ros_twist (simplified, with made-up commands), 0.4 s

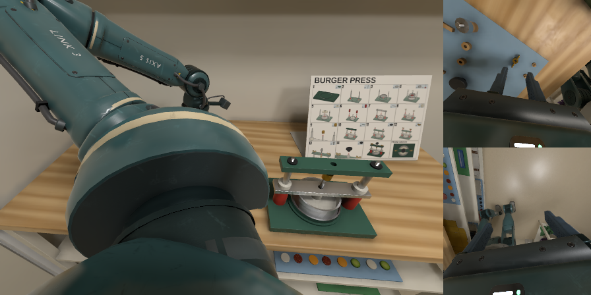R 307 -281 263, 0 0 -100, 0 -100 0, 110. L 125 515 117, 1 -1 -100, -5 -100 0, 39. Base. Head 72 39. Camera 55 81 483, 23 74 -64, 95 -30 0

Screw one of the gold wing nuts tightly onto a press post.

right_twist: {linear: {x: 0.000, y: 0.000, z: 0.000}, angular: {x: 0.00, y: 0.00, z: 0.00}}
right_gripper: {position: 0.110}
left_twist: {linear: {x: -0.133, y: 0.064, z: -0.108}, angular: {x: 0.00, y: 0.02, z: 0.09}}
left_gripper: {position: 0.039}
cmd_vel: {linear: {x: 0.000, y: 0.000}, angular: {z: 0.000}}
head: {pan: 0.00, tilt: 0.00}
